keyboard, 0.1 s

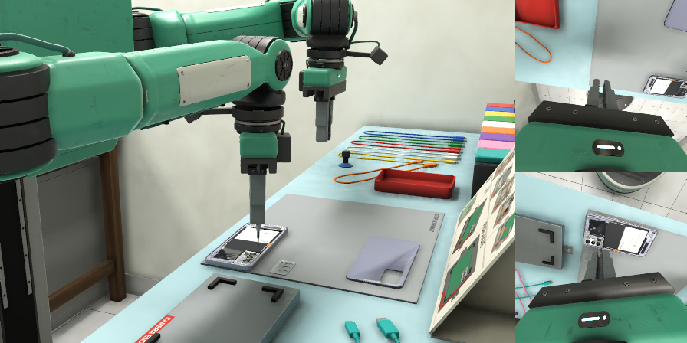R 0 267 762, 0 100 0, -3 0 100, 8. L 120 205 1019, 0 100 0, -40 0 -92, 8. Base. Camera 337, 0 26 97, 100 0 0

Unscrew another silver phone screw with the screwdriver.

R> e12 x8
